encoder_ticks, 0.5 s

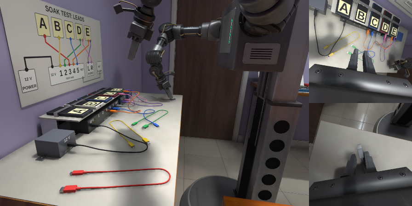R joints 93 20 -132 100 -69 19 138, 390 -274 29, -45 -23 -86, -45 89 0, 23. L joints 112 51 -93 129 -71 0 -6, 502 235 304, 39 -28 -87, 0 -95 31, 14. Torso joints 732. Base. Camera 314 873 321, 15 -95 -29, -99 -16 2
3108,2275,544,3186,1266,2269,3617,23,3324,2633,991,3517,1239,2044,1981,14,732,0,0,2048

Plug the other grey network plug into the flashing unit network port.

3078,2288,566,3183,1248,2240,3612,23,3323,2634,991,3517,1239,2044,1980,14,732,0,0,2048
